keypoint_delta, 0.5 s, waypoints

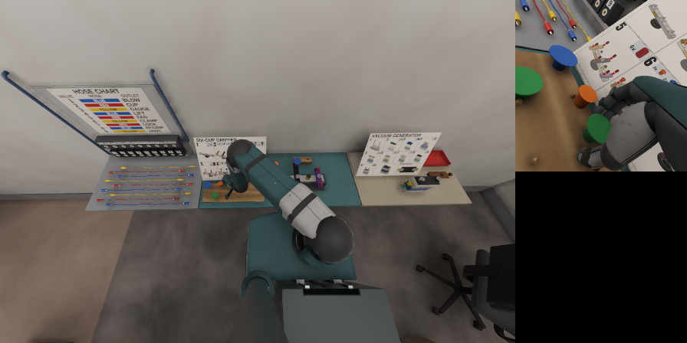R -187 1016 439, -11 99 2, -58 -8 81, 50, tips 15 14 124, 24 79 125, 7 80 125. Head 0 62. Camera 1037, 0 88 47, 100 0 0

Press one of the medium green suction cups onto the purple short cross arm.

R500500500481497526519502474t500516500i500484500m500483500
